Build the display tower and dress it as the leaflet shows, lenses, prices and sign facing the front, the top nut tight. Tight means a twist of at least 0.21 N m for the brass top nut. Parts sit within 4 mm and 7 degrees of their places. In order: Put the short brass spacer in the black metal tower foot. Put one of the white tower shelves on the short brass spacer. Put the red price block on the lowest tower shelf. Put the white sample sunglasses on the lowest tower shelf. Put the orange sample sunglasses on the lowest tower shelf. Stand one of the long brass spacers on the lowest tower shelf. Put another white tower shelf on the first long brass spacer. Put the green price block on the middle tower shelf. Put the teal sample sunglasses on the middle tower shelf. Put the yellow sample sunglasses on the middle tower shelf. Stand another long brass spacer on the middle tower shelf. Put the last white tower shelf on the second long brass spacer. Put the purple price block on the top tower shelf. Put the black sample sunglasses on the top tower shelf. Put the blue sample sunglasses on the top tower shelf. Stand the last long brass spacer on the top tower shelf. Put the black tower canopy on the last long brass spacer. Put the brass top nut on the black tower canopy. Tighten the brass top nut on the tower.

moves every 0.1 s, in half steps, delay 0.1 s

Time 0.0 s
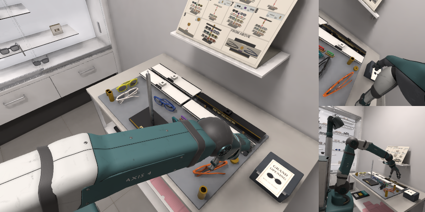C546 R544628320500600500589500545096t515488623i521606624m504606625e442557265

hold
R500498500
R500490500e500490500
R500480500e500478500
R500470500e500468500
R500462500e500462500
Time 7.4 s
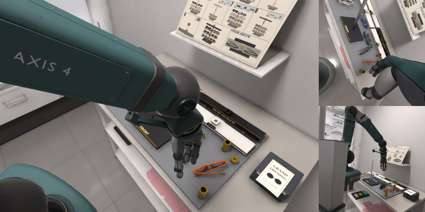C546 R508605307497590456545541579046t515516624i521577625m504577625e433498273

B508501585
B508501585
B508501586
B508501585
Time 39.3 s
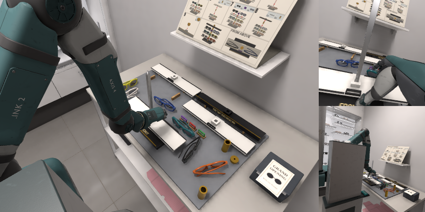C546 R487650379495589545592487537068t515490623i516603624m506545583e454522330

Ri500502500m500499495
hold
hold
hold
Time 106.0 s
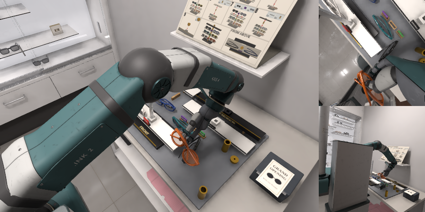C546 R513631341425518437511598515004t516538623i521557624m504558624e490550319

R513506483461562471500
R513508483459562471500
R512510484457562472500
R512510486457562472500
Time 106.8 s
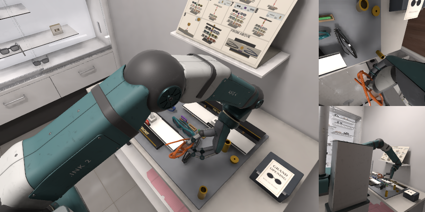C546 R519635336407537505525572435004t516538623i521557624m504558624e493546310

R507510489456556474500
R508510491456554474500t501504499
R506510492456554474500
R506510492457552476500
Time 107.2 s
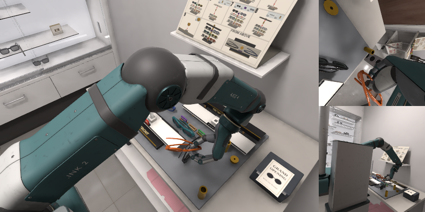C546 R521639334423559525503542409004t516538623i521557624m504558624e493544308

R506512492457550476500t500503499i499497500
R506512494457548478500
R507512496459546477500
R507512496459546477500m500499500
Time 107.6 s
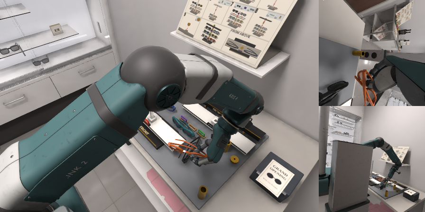C546 R524642332446580528471514405004t516538623i521557625m504557624e493544308

R505512496461544477500
R505512496464540478500
R505510496469536481500
R506506498477526486500t501501500i500498499
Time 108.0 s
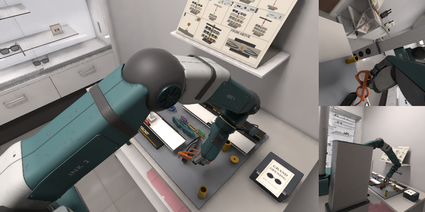C546 R526645331468593517442495418003t515539623i520557625m504557624e493546310

R504504499485516492500t500499501i500499500m500501501
R500504500492508496500
hold
Rt500501500m500499500
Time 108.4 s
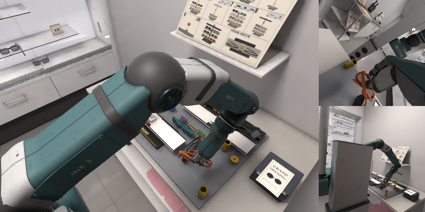C546 R527646330477597508431489428004t515538624i520557625m504557625e494547311

R499500498500500500500t500502500i500498500
R501498497
R503490497500502500500i500498499m500499500
R506484494t500503499i500497499m500498500
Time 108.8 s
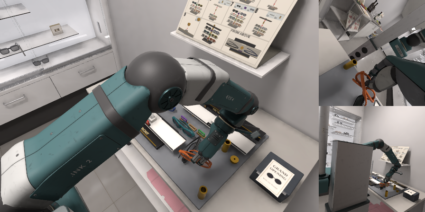C546 R527646330477597508431490429003t515538624i521556626m504557625e494547311

R511486490500502500500
R517492488502504499500
R524496488504502501500
R526500490
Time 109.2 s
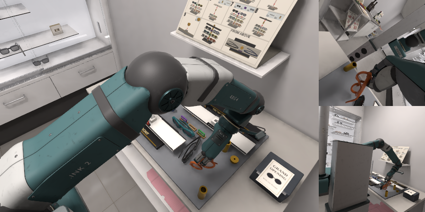C546 R530644328477597509429490430002t515539624i521556625m504555625e494547309

R525504492504502501500
R526504496504500499500
R525508505504498499500
R523512514504496501500
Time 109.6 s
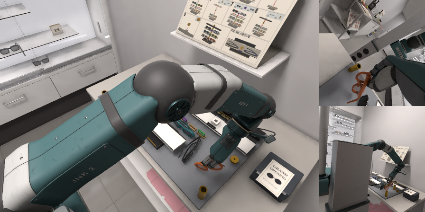C546 R535644326477596513429492430002t515539624i521556625m504555625e497550307

R525514519504494501500
R526514521504494501500
R525514519506494498500
R524516517506494498500
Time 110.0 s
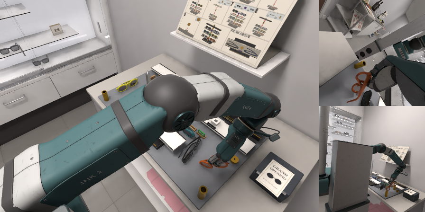C546 R541647330476596515431494427002t515538624i521556625m504555625e500558308

R524516517504494501500
R523516518504496501500
R519516515504496499500
R514516510
